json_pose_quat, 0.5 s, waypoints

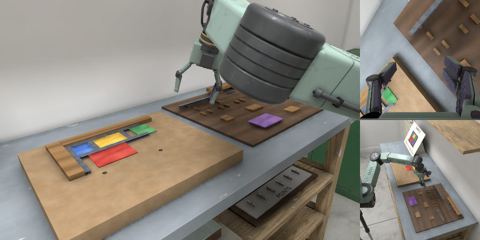R 723 108 92, 34 8 -94, -64 -71 -29, 94. Base. Camera 174 593 313, 73 -57 -39, -62 -78 -3
{"arm": {"position": [0.723, 0.108, 0.092], "rotation": [0.102, -0.913, 0.367, -0.148], "gripper": 0.094}, "base": [0.000, 0.000, 0.000]}

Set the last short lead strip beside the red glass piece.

{"arm": {"position": [0.775, -0.078, 0.090], "rotation": [0.087, -0.801, 0.569, -0.166]}}
